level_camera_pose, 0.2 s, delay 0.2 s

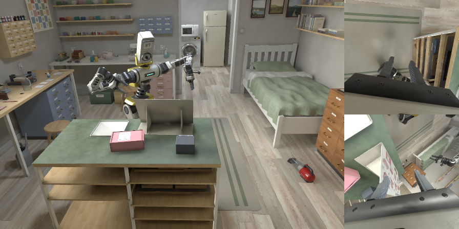R -361 573 1695, 65 69 33, 8 -49 87, 67. L 171 743 2153, 18 97 -19, -28 -13 -95, 41. Base. Camera 1704, -1 42 91, 100 3 0
R410643674565569533508451587067 L543686788518597481472487405041 B500500500

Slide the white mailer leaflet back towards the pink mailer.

done
